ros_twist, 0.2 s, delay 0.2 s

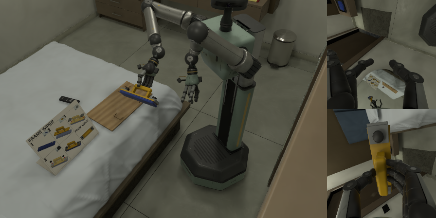R 551 -83 523, 76 49 -43, -44 -9 -89, 20, tips 0 -20 144, 23 18 146, 0 18 146, -23 19 146. L 312 112 461, 24 55 -80, -76 -40 -51, 36, tips 0 28 145, 23 -101 131, 0 -26 146, -23 -102 129. Base. Camera 998 1130 1648, -30 -63 -72, -88 46 -3

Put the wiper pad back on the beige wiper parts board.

right_twist: {linear: {x: -0.051, y: -0.167, z: -0.162}, angular: {x: -0.17, y: 0.59, z: -0.84}}
right_gripper: {position: 0.005}
right_thumb: {thumb_x: 0.000, thumb_y: 0.000, thumb_z: 0.000}
right_index: {index_x: 0.000, index_y: 0.000, index_z: 0.000}
right_middle: {middle_x: 0.000, middle_y: 0.000, middle_z: 0.000}
right_ring: {ring_x: 0.000, ring_y: 0.000, ring_z: 0.000}
left_twist: {linear: {x: 0.002, y: 0.002, z: -0.001}, angular: {x: 0.00, y: 0.00, z: 0.00}}
left_gripper: {position: 0.036}
left_thumb: {thumb_x: 0.000, thumb_y: 0.000, thumb_z: 0.000}
left_index: {index_x: 0.000, index_y: 0.000, index_z: 0.000}
left_middle: {middle_x: 0.000, middle_y: 0.000, middle_z: 0.000}
left_ring: {ring_x: 0.000, ring_y: 0.000, ring_z: 0.000}
cmd_vel: {linear: {x: 0.000, y: 0.000}, angular: {z: 0.00}}
